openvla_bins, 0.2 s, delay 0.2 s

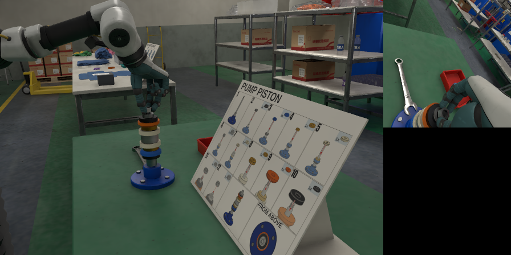R -112 -52 902, 3 96 29, 50 -26 83, 14, tips 16 32 124, 24 61 125, 6 61 124, -9 41 64, -21 39 58. Base. Camera 1209, -4 -96 -29

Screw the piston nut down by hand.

128 128 128 130 193 148 0 128 130 127 128 127 128 128 127 128 128 128 127 128 128 127 128 128 128
